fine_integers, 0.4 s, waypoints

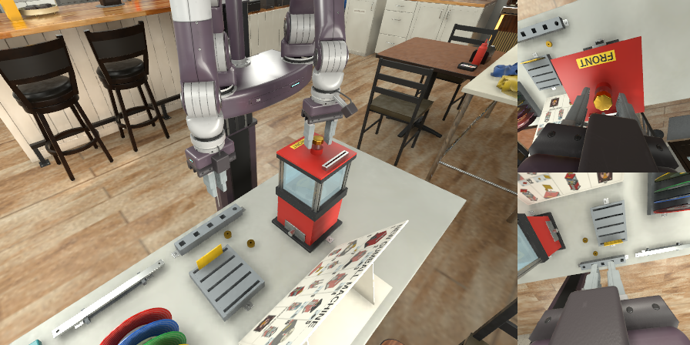R 302 -378 333, 0 0 -100, -3 -100 0, 17. L 364 -74 353, -1 -1 -100, 42 91 -1, 50. Base. Camera 721 -618 772, -57 51 -64, 68 73 -2
30160,-37806,33350,31411,-396,-55,1685,36371,-7408,35282,-6793,-30600,111,5046,0,0,0

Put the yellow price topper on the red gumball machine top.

30058,-37892,32904,31405,-942,-62,1685,36411,-7386,36047,-6943,-30576,92,5045,-11,16,4
